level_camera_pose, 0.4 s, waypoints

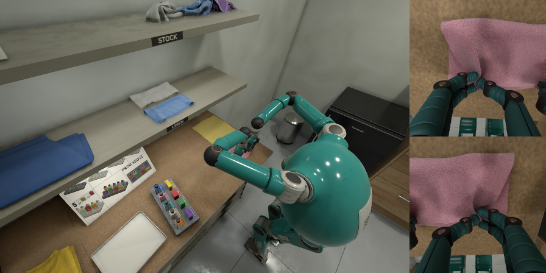R 345 923 831, 0 100 0, 69 0 72, 0, tips 0 -5 143, 12 7 145, -12 7 145. L 256 922 740, 0 100 0, 69 0 72, 0, tips 0 6 143, 12 -7 145, -12 -6 145. Base. Camera 949, 3 70 71, 100 -5 0
R586731458500600500569500572000t500500500i500500500m500500500 L564731435500600500569500572000t500500500i500500500m500500500 B500500500

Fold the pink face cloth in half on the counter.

R586728458500600500569500572000t500515492i500487494m500488495 L564732435500600500569500572000t500486493i500512495m500511495
